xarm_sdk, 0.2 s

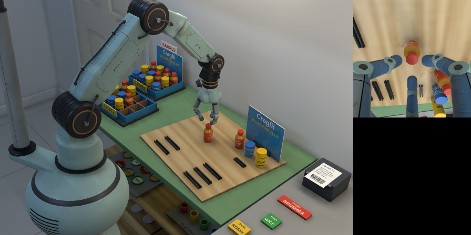R 486 -229 122, 1 0 -100, 43 -91 1, 37, tips 0 -27 146, 23 13 146, -23 13 146. Base. Camera -823 -794 1064, 73 40 -55, 48 -88 0
arm.set_servo_cartesian([486.0, -229.3, 121.8, 179.6, -0.2, 25.2])
arm.set_gripper_position(219)
arm.move_thumb(0.0, -26.6, 146.2)
arm.move_index(22.6, 12.9, 146.2)
arm.move_middle(-22.7, 13.3, 146.2)
base.move(0.0, 0.0, 0.0)

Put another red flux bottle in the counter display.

arm.set_servo_cartesian([486.9, -228.8, 99.8, 179.6, -0.2, 25.2])
arm.set_gripper_position(220)
arm.move_thumb(0.0, -26.7, 146.2)
arm.move_index(22.7, 12.9, 146.1)
arm.move_middle(-22.7, 13.5, 146.1)
base.move(0.0, -0.1, 0.0)
